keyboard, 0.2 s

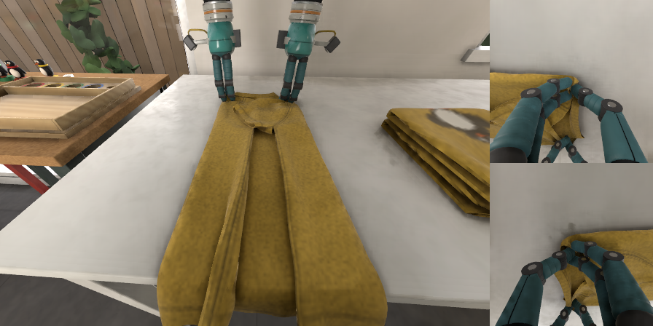R 107 165 437, -7 100 -6, -5 -6 -100, 0, tips 0 -3 143, 12 8 145, -12 -1 144. L -43 164 450, 6 99 -8, 5 8 100, 0, tips 0 8 146, 12 -7 146, -12 -6 146. Base. Head 3 42. Camera 184, 0 67 74, 100 0 0

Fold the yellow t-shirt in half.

R> r6 s1 i1 L> r6 s1 i1
